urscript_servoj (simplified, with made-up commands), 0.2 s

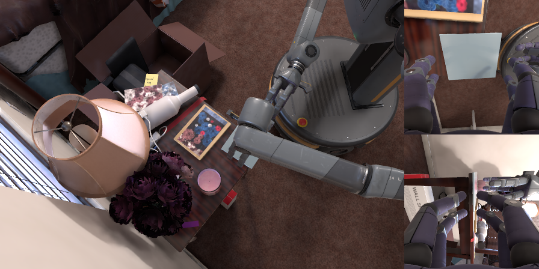R joints -6 29 -62 107 -103 -13 113, 385 209 6, 63 77 -12, 8 10 99, 21, tips 22 -20 176, 22 20 176, -22 20 176, -22 -20 176. L joints 26 80 -35 112 -98 85 -105, 476 332 57, -3 -5 -100, -68 -73 6, 151, tips 22 87 176, 22 -87 176, -22 -88 176, -22 87 176. Torso joints 359. Camera 599 641 1072, 4 -32 -95, -99 8 -7
right: servoj([-0.1086, 0.5087, -1.0749, 1.8597, -1.8016, -0.2337, 1.9741])
right: rq_move(220)
right: set_thumb([0.022, -0.020, 0.176])
right: set_index([0.022, 0.020, 0.176])
right: set_middle([-0.022, 0.020, 0.176])
right: set_ring([-0.022, -0.020, 0.176])
left: servoj([0.4487, 1.3922, -0.6092, 1.9623, -1.7168, 1.4920, -1.8397])
left: rq_move(0)
left: set_thumb([0.022, 0.087, 0.176])
left: set_index([0.022, -0.087, 0.176])
left: set_middle([-0.022, -0.088, 0.176])
left: set_ring([-0.022, 0.087, 0.176])
set_torso([0.359])

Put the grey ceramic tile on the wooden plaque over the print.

right: servoj([-0.1054, 0.4339, -1.0563, 1.8074, -1.7751, -0.2105, 1.9215])
right: rq_move(219)
left: servoj([0.4170, 1.5373, -0.5745, 2.0064, -1.6098, 1.3644, -1.8225])
left: rq_move(29)
left: set_thumb([0.022, 0.076, 0.176])
left: set_index([0.022, -0.076, 0.176])
left: set_middle([-0.022, -0.076, 0.176])
left: set_ring([-0.022, 0.076, 0.176])
